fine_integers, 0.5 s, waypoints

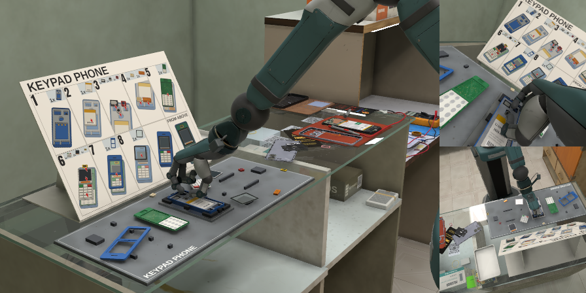R 650 48 21, 8 17 -98, 98 -18 5, 7, tips 18 30 106, 18 60 108, 7 44 68. Camera 74 1033 534, 43 -84 -33, -89 -45 -1
65046,4766,2090,-23425,-19548,-2656,681,1759,3048,10610,1842,6042,10778,673,4416,6809

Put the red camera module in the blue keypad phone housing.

64955,4068,4202,-23326,-19384,-1960,513,1758,3249,10587,1842,6201,10779,573,4379,7358
